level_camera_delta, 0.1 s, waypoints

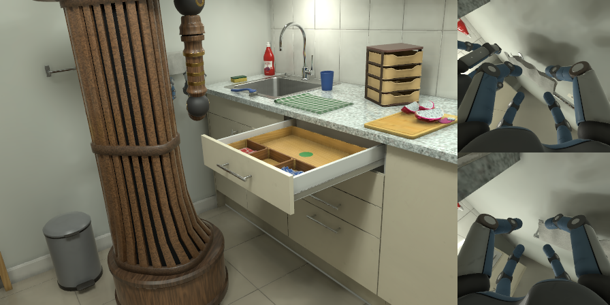R -243 409 2421, 0 -44 90, -57 -74 -36, 71, tips 0 -46 179, 45 0 179, 0 45 179, -45 0 179. L -408 418 2337, 23 -51 83, -74 46 49, 72, tips 0 46 179, 46 0 179, 0 -46 179, -46 0 179. Base. Camera 1413, -3 35 93, 100 8 0

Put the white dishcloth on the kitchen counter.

R495500507505498503499i499500501m500499500r501500500 L496499504503495504501t500500500i500500500m500500500r500500500 B500500500
